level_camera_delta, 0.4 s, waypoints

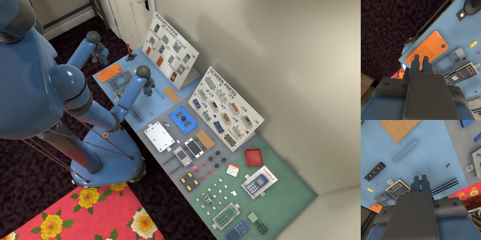R -192 1319 754, 1 100 -1, 22 -1 -98, 9. L -491 1316 986, 0 100 0, 96 0 -30, 12. Base. Camera 1407, 0 92 40, 100 0 0

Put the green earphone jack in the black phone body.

R429507600501453501499 B500500500
